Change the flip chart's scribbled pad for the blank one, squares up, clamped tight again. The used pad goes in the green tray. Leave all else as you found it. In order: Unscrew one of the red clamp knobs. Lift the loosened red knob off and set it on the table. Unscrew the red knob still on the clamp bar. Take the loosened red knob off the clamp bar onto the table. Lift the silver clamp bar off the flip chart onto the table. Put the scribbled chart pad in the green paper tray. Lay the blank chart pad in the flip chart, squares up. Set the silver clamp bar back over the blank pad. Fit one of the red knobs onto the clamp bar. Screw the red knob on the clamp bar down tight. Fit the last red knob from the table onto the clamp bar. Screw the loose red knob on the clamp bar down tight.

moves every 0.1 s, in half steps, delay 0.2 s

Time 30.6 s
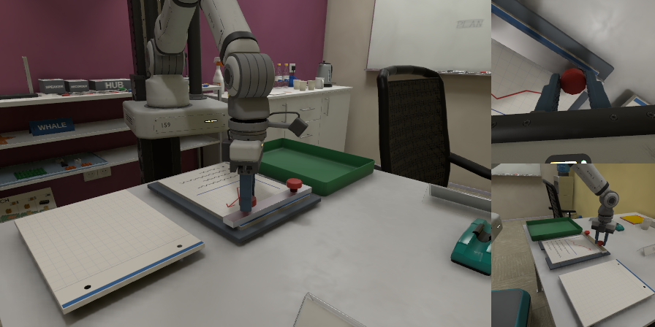C519 R496570384500600500486500401032e465455451

R500500500500492500500
R500500500500454500500
R500498500500412500500
R500498500500390500500
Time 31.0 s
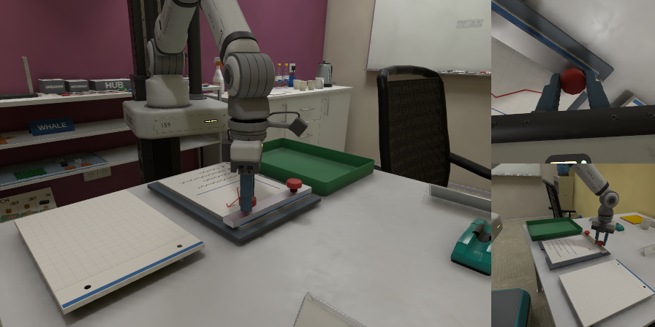C519 R496570384500600500493500400032e465455451

R500498500500386500500
R500498500500388500500
R500498500500388500500
R500498500500386500500
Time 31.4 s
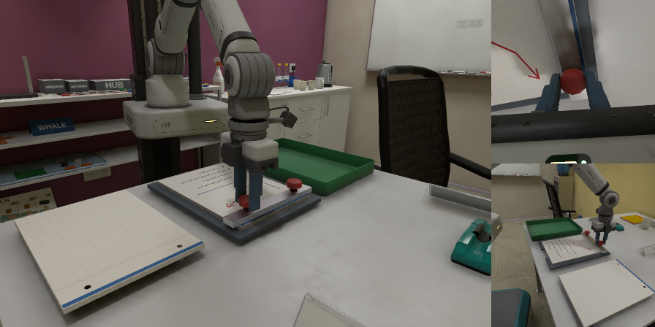C519 R496570384500600500567500426032e465455451

R500498500500386500500
R500498500500386500500
R500498500500388500500
R500496500500388500500
